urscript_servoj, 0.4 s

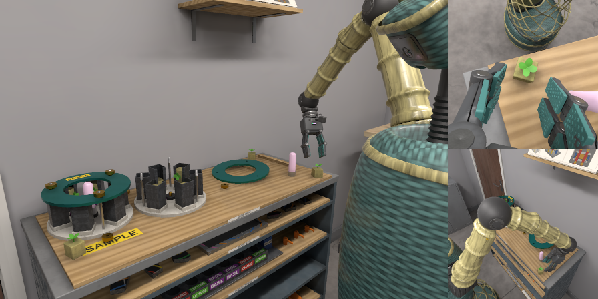R joints 161 19 -35 109 0 -71 8, 474 -546 981, -32 34 -88, 73 69 0, 54. Torso joints 511. Base. Camera 46 690 1362, 56 -78 -28, -81 -59 0
servoj([2.8084, 0.3368, -0.6144, 1.9105, 0.0031, -1.2477, 0.1419])
rq_move(131)
set_torso([0.511])
set_base([0.000, 0.000, 0.0000])

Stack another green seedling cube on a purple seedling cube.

servoj([2.7618, 0.3629, -0.6006, 1.9611, 0.0069, -1.1476, 0.1380])
set_base([0.000, 0.000, 0.0002])
